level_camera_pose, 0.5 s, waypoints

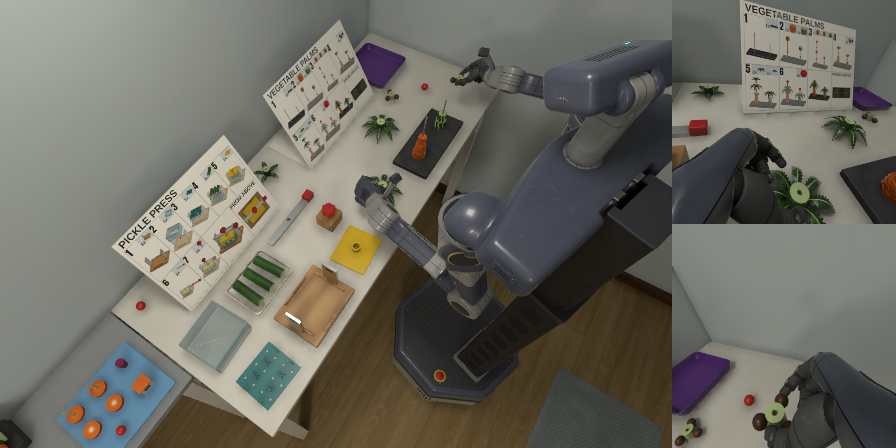R 391 1009 1127, -61 73 32, 45 -1 89, 23, tips 15 20 124, 15 70 125, 7 44 64, -10 43 57, -22 41 52. L 97 1095 753, 43 68 60, 81 0 -58, 32, tips 15 -14 124, 15 -79 125, 7 -44 74, -10 -40 66, -21 -39 60. Base. Camera 1170, -3 87 49, 100 3 0
R598752532439573532545499589023t500500500i500500500m500500500r500500500l500500500 L524774438543568560581500442032t500500500i500500500m500500500r500500500l500500500 B500500500

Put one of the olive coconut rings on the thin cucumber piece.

R586750515431572509513500599008t500504499i500496499m500500503r500499501l500499502 L524774438543568559581500442032
